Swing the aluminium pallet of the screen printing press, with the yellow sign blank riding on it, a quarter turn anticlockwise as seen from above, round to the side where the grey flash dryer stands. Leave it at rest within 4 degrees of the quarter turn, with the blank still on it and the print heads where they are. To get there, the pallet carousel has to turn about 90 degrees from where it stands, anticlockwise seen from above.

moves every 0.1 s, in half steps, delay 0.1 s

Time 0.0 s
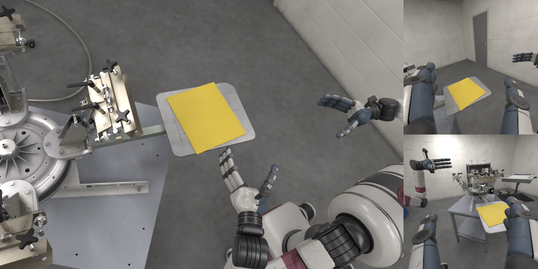C560 R658713394402507480480499598126t500425645i523574647m500574647r477574647e794697403 L565685331512507599597518486126t500576645i523426647m500426647r477426647e566756250

hold
L495514495496498499500
L488534488490498498500
L479558482486496498500
L469580477480494497500
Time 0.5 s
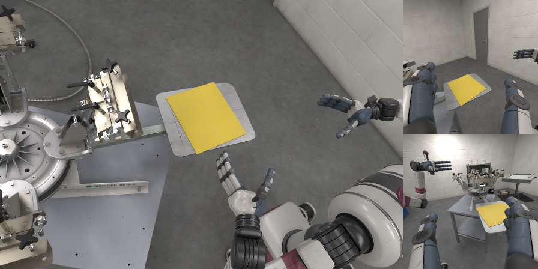C560 R658713394402507480480499598126t500425645i523574647m500574647r477574647e794697403 L563692328511513599598517487126t500576645i523426647m500426647r477426647e568760250

L463592478476492496500e538536482
L463594480476492496500e538530478
L462596483476492496500e536526480
L459596489476492496500e533522483
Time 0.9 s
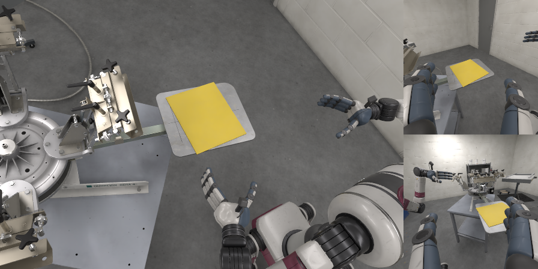C560 R658713394402507480480499598126t500425645i523574647m500574647r477574647e794697403 L555712324506529596599511490126t500576645i523426647m500426647r477426647e577768246

L458596495476494496500e529518485
L460596499476494498500e525512486
L458594507476492498500e520508487
L457592513476492496500e514504488
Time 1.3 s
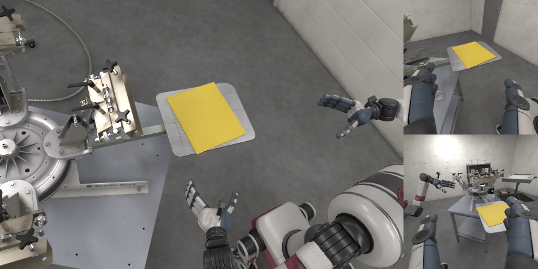C560 R658713394402507480480499598126t500425645i523574647m500574647r477574647e794697403 L545733324503544590600507493126t500576645i523426647m500426647r477426647e583771243

L456592521478492496500e505500493
L455590529480492499500e499498496
L453584539480492499500e488492502
L454580547480494497500e478486510
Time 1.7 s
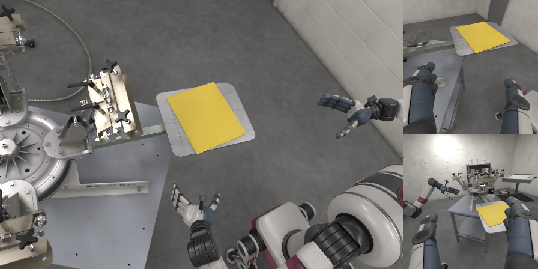C560 R658713394402507480480499598126t500425645i523574647m500574647r477574647e794697403 L535753330500558582600504497126t500576645i523426647m500426647r477426647e582771243

L456576555480494497500e469482517
L457570564482492499500e463480524
L461554560486494500500
L472534546490496500500
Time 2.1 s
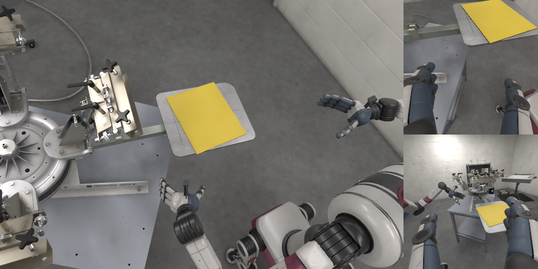C560 R658713394402507480480499598126t500425645i523574647m500574647r477574647e794697403 L526769342499568573600501501126t500576645i523426647m500426647r477426647e575767247

L478522533494496501500e487510542
L482520533494496501500e514564608
L483522540494496499500e524574636
L477528561492496499500e525556664
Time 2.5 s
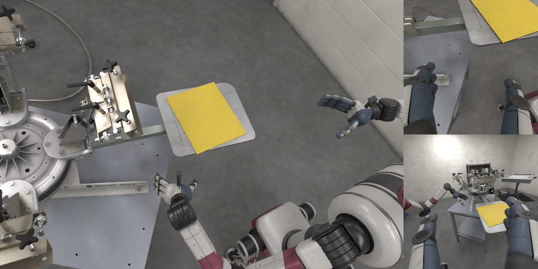C560 R658713394402507480480500598126t500425645i523574647m500574647r477574647e794697403 L522774349497571570600501503126t500576645i523426647m500426647r477426647e576776266

L471534578488496498500e523532685
L474528581488496498500e519506663
L480520568e513492614
L486510546496498501500e508488572
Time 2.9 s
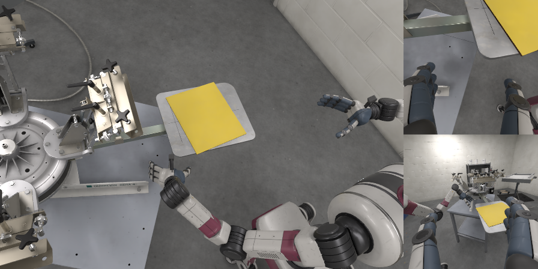C560 R658713394402507480480500598126t500425645i523574647m500574647r477574647e794697403 L516781364497576565600499505126t500576645i523426647m500426647r477426647e579779299

L488504533e504490545
L493500519e502494525
hold
L500498500
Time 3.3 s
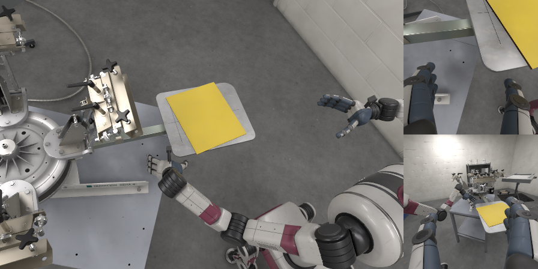C560 R658713394402507480480499598126t500425645i523574647m500574647r477574647e794697403 L515781369497577564600500505126t500576645i523426647m500426647r477426647e580777305

hold
hold
L499502504502498500500
L501502508502494500500
L501502518502490500500
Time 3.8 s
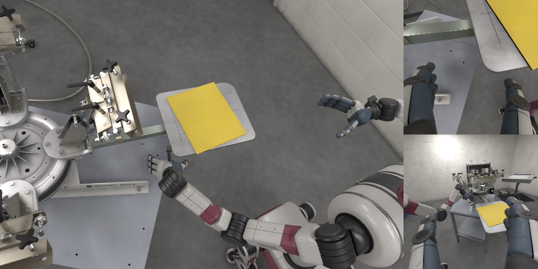C560 R658713394402507480480499598126t500425645i523574647m500574647r477574647e794697403 L515781369496576565600500507126t500576645i523426647m500426647r477426647e581778305

L499500530504488501500
L499500542508484501500e524502537
L499500555510478502500e537502557
L496500574510472502500e553496582
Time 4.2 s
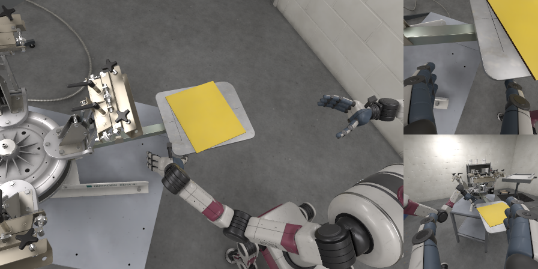C560 R658713394402507480480499598126t500425645i523574647m500574647r477574647e794697403 L514781376489574567599500516126t500577644i523426647m500426647r477426647e586778313

L494500586511468504500e566486600
L490500598513462504500t500498501e575472610
L484500607515458507500e579460611
L478500616515454509500e577442610
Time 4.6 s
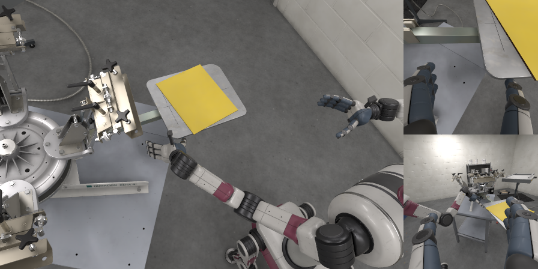C560 R658713394402507480480499598126t500425645i523574647m500574647r477574647e794697403 L512782395472567569592499539126t500577644i523426647m500426647r477426647e600773335

L471502623514452511500t500497501e568422603
L466502628514450513500e539420580
L462502625512450514500t500497501
L469500598510460512500
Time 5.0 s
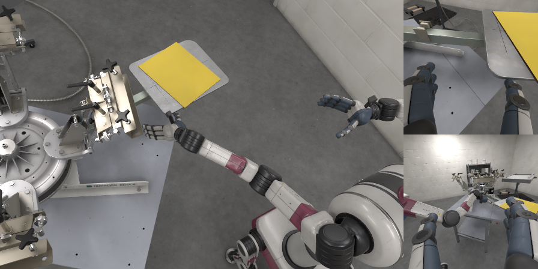C560 R658713394402507480480499598126t500425645i523574647m500574647r477574647e794697403 L504782420445557561574500568126t500575645i523426647m500426647r477426647e607757351

L478496567509474510500t500501500
L488496533505486507500t500501500
L496496511
hold
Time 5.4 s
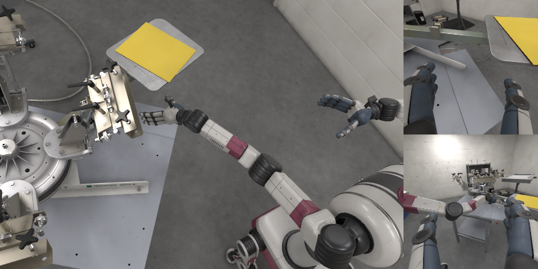C560 R658713394402507480480499598126t500425645i523574647m500574647r477574647e794697403 L500782432432551553561500579126t500576645i523426647m500426647r477426647e603750354

hold
L507494481500502500500
L513486460
L521476439502504500500
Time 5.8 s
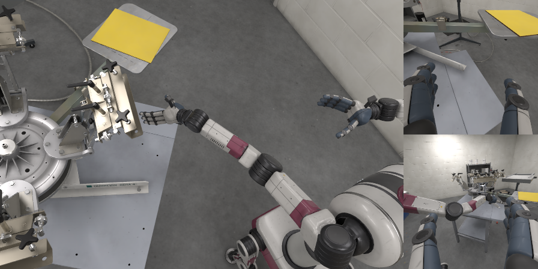C560 R658713394402507480480499598126t500425645i523574647m500574647r477574647e794697403 L501781430432551553562500578126t500576645i523426647m500426647r477426647e608753354

L525470425502506500500
L526468417e547544486
L524468419500504500500e534544477
L522472431e520540475
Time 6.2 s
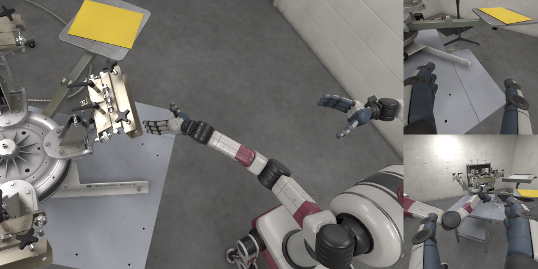C560 R658713394402507480480499598126t500425645i523574647m500574647r477574647e794697403 L506774414434550556564500576126t500576645i523426647m500426647r477426647e618762351

L517478446500504500500e512530480
L511486459e505522483
L507490473500502500500e500518486
L505496485e499512492
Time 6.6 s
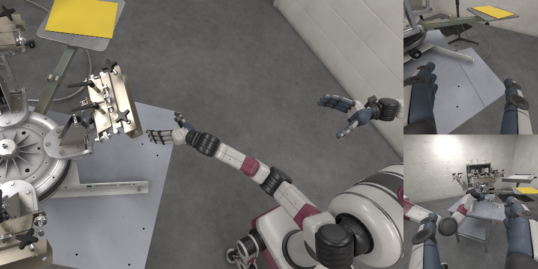C560 R658713394402507480480499598126t500425645i523574647m500574647r477574647e794697403 L510770403435550558566500575126t500576645i523426647m500426647r477426647e619768347

hold
hold
hold
hold
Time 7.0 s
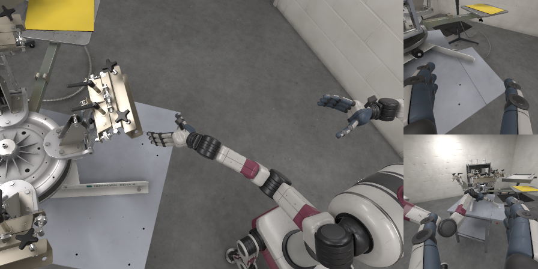C560 R658713394402507480480499598126t500425645i523574647m500574647r477574647e794697403 L510769402435550558567500575126t500576645i523426647m500426647r477426647e619768347

hold
hold
hold
hold
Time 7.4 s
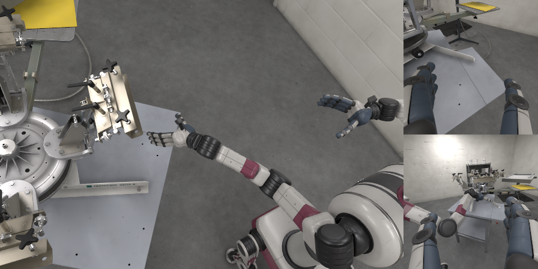C560 R658713394402507480480499598126t500425645i523574647m500574647r477574647e794697403 L510769402435550558567500575126t500576645i523426647m500426647r477426647e619768347

hold
hold
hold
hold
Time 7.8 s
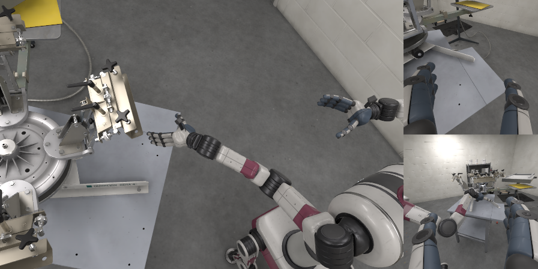C560 R658713394402507480480499598126t500425645i523574647m500574647r477574647e794697403 L510769402435550558567500575126t500576645i523426647m500426647r477426647e619768347

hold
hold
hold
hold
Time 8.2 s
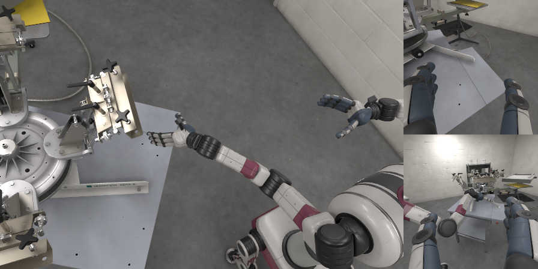C560 R658713394402507480480499598126t500425645i523574647m500574647r477574647e794697403 L510769402435550558567500575126t500576645i523426647m500426647r477426647e619768347

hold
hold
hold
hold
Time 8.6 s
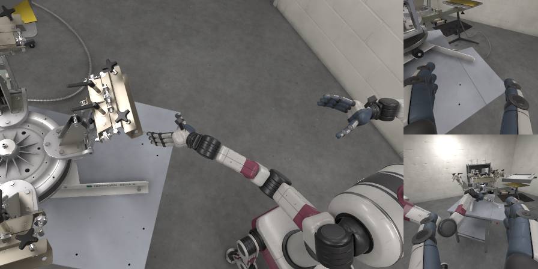C560 R658713394402507480480499598126t500425645i523574647m500574647r477574647e794697403 L510769402435550558567500575126t500576645i523426647m500426647r477426647e619768347

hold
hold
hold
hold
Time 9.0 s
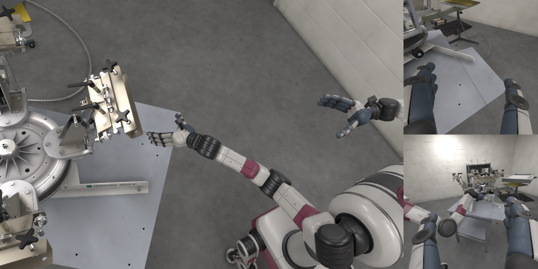C560 R658713394402507480480499598126t500425645i523574647m500574647r477574647e794697403 L510769402435550558567500575126t500576645i523426647m500426647r477426647e619768347

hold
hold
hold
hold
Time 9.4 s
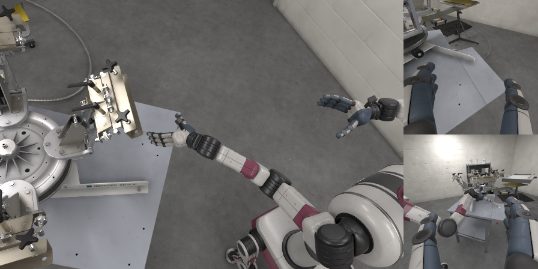C560 R658713394402507480480499598126t500425645i523574647m500574647r477574647e794697403 L510769402435550558567500575126t500576645i523426647m500426647r477426647e619768347

L500498500
R500504500
R500510502e500510502 L498498500e497506504
R500516502e499520504 L498498500e497512508
R498520502e501526506 L500498500e496516511
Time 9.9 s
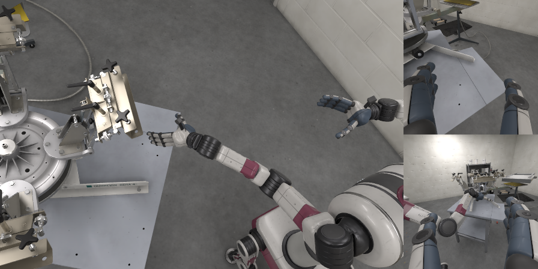C560 R658715394402507480480499598126t500425645i523574647m500574647r477574647e794700403 L510769401435550558567500575126t500576645i523426647m500426647r477426647e619770347

R500524500e501530506 Le496520513
R500530500498500500500e501536508 L500496500e493526515
R500534502e500542510 Le491528519
R498538502e500546510 Le488532522
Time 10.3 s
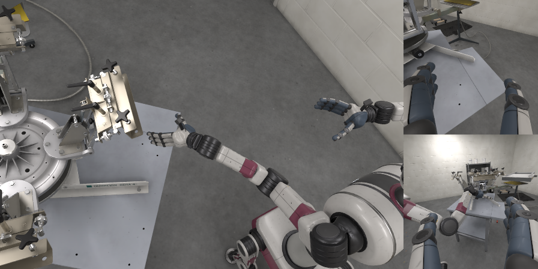C560 R658721394402507480480501598126t500425645i523574647m500574647r477574647e794707405 L510769401435550558566500575126t500576645i523426647m500426647r477426647e617775351

R499544504e500548512 L500496500e487534526
R494556509496500497500e495552519 Le485536528
R491572519491500494500e487556526 Le483536528
R488580524489500494500e485558530 Le481536527
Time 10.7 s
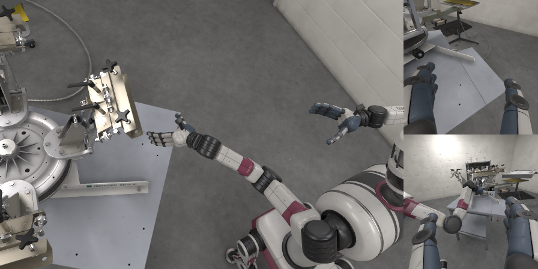C560 R657732396402508480481503598126t500425645i523574647m500574647r477574647e792719409 L510769401435550558566500575126t500576645i523426647m500426647r477426647e614782356

R488582524487500494500e483558530 Le481534529
R488582522487500494500e482558532 Le479534529
R488580520489500494500e485556530 L498500500e477534531
R491574519489500494500e485554528 Le474534532
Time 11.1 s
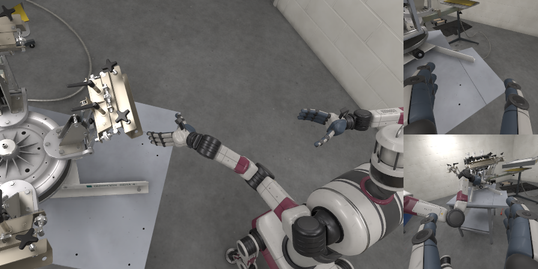C560 R654750401403511480481513597126t500425645i523574647m500574647r477574647e789731416 L510769401435550558566500575126t500576645i523426647m500426647r477426647e609790363

R491568517489500494500e487548526 L500500500e477532529
R491560515490500496500e488542522 L500502500e480526523
R494548511492500497500e491534519 Le485520518
R497538508494500497500e494526513 L500502500e487516514
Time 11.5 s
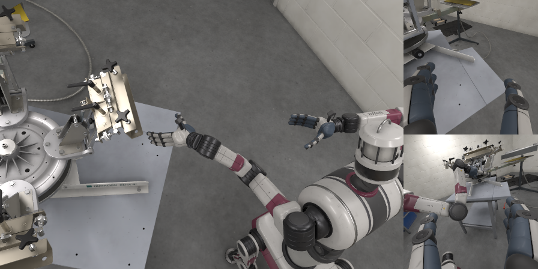C560 R653764405403513479481521596126t500425645i523574647m500574647r477574647e787741421 L510769401435550558566500575126t500576645i523426647m500426647r477426647e605795368

R497528506496500497500e496518510 L500504502e492512509
R500516502e497512504
R500506500
hold
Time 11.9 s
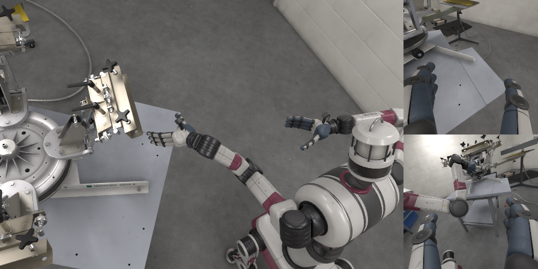C560 R652769406403514478482523596126t500425645i523574647m500574647r477574647e786743422 L510769402435550558567500575126t500576645i523426647m500426647r477426647e604797369

hold
hold
L496504497
L482508485500496502500
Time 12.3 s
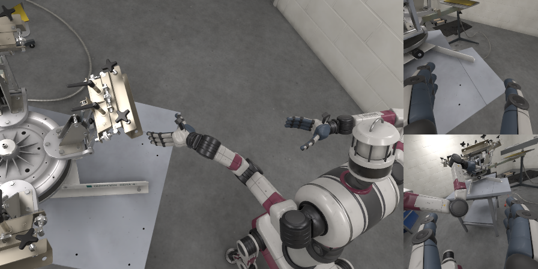C560 R652769406403514478482523596126t500425645i523574647m500574647r477574647e786743422 L510769402435550558567500575126t500576645i523426647m500426647r477426647e604797369

L467516470501492504500
L447526454503490507500
L433532442505488507500
L425534439505486507500
